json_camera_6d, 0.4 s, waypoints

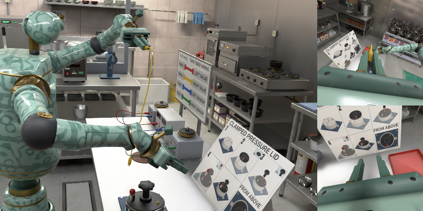R 77 203 1116, 75 52 40, 28 31 -91, 34. L -53 -231 1319, 46 59 -66, -85 10 -51, 13. Base. Camera 708, 7 -95 -29
{"right": {"position": [0.077, 0.203, 1.116], "rotation": [0.597, -0.797, -0.089, 0.275, 0.308, -0.911], "gripper": 0.034}, "left": {"position": [-0.053, -0.231, 1.319], "rotation": [0.238, -0.799, -0.552, -0.855, 0.097, -0.510], "gripper": 0.013}, "base": [0.000, 0.000, 0.000]}

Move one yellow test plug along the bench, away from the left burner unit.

{"right": {"position": [0.077, 0.203, 1.117], "rotation": [0.597, -0.798, -0.087, 0.276, 0.306, -0.911], "gripper": 0.034}, "left": {"position": [-0.106, -0.144, 1.439], "rotation": [0.224, -0.762, -0.607, -0.908, 0.064, -0.415], "gripper": 0.000}, "base": [0.000, 0.000, 0.000]}
